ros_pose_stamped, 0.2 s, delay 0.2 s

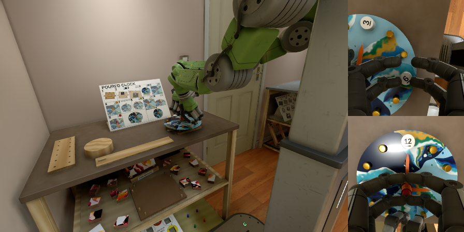R 481 85 909, 7 1 -100, 2 -100 -1, 0, tips 18 -7 130, 18 6 130, -18 7 125, -18 -7 125. L 379 68 898, 5 -37 -93, -99 -12 0, 13, tips 18 15 130, 18 -15 131, -18 -14 130, -18 14 131. Base. Camera -230 537 1211, 81 -47 -34, -51 -86 -5
right_pose: {position: {x: 0.4809, y: 0.0855, z: 0.9094}, orientation: {x: -0.999, y: -0.008, z: -0.034, w: 0.007}}
right_gripper: {position: 0.0000}
right_thumb: {thumb_x: 0.0184, thumb_y: -0.0068, thumb_z: 0.1300}
right_index: {index_x: 0.0184, index_y: 0.0061, index_z: 0.1300}
right_middle: {middle_x: -0.0184, middle_y: 0.0073, middle_z: 0.1251}
right_ring: {ring_x: -0.0184, ring_y: -0.0069, ring_z: 0.1251}
left_pose: {position: {x: 0.3788, y: 0.0680, z: 0.8984}, orientation: {x: 0.735, y: -0.651, z: 0.143, w: 0.125}}
left_gripper: {position: 0.0131}
left_thumb: {thumb_x: 0.0184, thumb_y: 0.0145, thumb_z: 0.1305}
left_index: {index_x: 0.0184, index_y: -0.0146, index_z: 0.1306}
left_middle: {middle_x: -0.0184, middle_y: -0.0141, middle_z: 0.1304}
left_ring: {ring_x: -0.0184, ring_y: 0.0141, ring_z: 0.1305}
base: {forward: 0.0000, left: 0.0000, turn_left: 0.000}

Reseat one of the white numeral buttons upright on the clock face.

right_pose: {position: {x: 0.4833, y: 0.0849, z: 0.9232}, orientation: {x: -0.999, y: 0.005, z: -0.037, w: 0.003}}
right_thumb: {thumb_x: 0.0184, thumb_y: -0.0048, thumb_z: 0.1292}
right_index: {index_x: 0.0184, index_y: 0.0035, index_z: 0.1292}
right_middle: {middle_x: -0.0184, middle_y: 0.0039, middle_z: 0.1294}
right_ring: {ring_x: -0.0184, ring_y: -0.0037, ring_z: 0.1296}
left_pose: {position: {x: 0.3824, y: 0.0687, z: 0.8991}, orientation: {x: 0.735, y: -0.651, z: 0.142, w: 0.126}}
left_gripper: {position: 0.0319}
left_thumb: {thumb_x: 0.0184, thumb_y: 0.0245, thumb_z: 0.1305}
left_index: {index_x: 0.0184, index_y: -0.0236, index_z: 0.1306}
left_middle: {middle_x: -0.0184, middle_y: -0.0241, middle_z: 0.1304}
left_ring: {ring_x: -0.0184, ring_y: 0.0241, ring_z: 0.1305}
base: {forward: 0.0001, left: 0.0000, turn_left: 0.000}
